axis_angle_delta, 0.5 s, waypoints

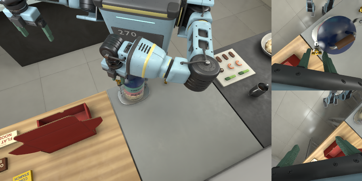R 310 -379 339, 0 0 -100, 0 100 0, 110. L 352 -28 191, -1 0 -100, 21 98 0, 35. Base. Camera 719 149 817, -46 -12 -88, -24 97 -1

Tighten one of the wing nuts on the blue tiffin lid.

right position: 0.0 0.0 0.0; rotation: -0.72 0.56 -0.41 0.4
left position: 0.0 0.0 0.0; rotation: 0.00 0.00 1.00 65.6
base: 0.0 0.0 0.0
